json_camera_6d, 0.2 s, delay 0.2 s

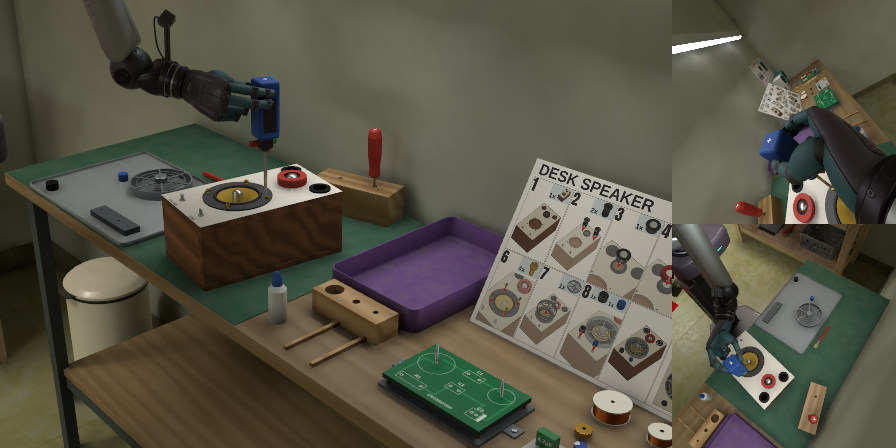R -132 -233 1618, 88 5 48, 41 42 -81, 36, tips 14 22 124, 24 72 126, 6 73 126, -9 41 58, -20 39 54. Base. Camera 821, 1 -90 -43
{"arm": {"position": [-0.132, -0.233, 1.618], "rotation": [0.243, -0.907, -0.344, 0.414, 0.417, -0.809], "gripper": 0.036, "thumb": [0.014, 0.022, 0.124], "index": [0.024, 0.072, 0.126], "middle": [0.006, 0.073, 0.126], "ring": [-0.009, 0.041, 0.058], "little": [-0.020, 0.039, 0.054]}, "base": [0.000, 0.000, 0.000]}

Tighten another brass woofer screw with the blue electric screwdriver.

{"arm": {"position": [-0.207, -0.265, 1.625], "rotation": [0.234, -0.900, -0.368, 0.351, 0.431, -0.832], "gripper": 0.021, "thumb": [0.018, 0.056, 0.112], "index": [0.021, 0.052, 0.119], "middle": [0.005, 0.053, 0.118], "ring": [-0.010, 0.041, 0.058], "little": [-0.019, 0.039, 0.055]}, "base": [0.000, 0.000, 0.000]}
